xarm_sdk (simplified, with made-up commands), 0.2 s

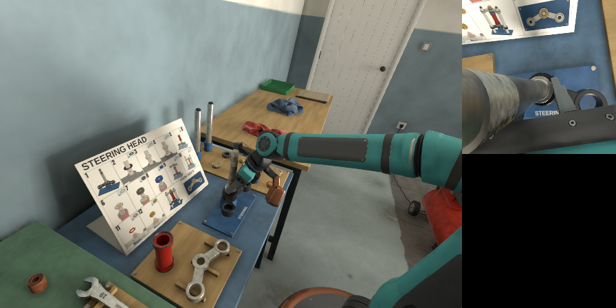R 593 104 97, 38 34 -86, 51 -85 -10, 40. Camera 124 575 642, 61 -59 -52, -64 -76 11
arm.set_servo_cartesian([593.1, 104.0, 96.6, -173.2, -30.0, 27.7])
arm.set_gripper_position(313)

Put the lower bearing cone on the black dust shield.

arm.set_servo_cartesian([593.1, 103.9, 96.4, -173.3, -29.9, 28.0])
arm.set_gripper_position(236)
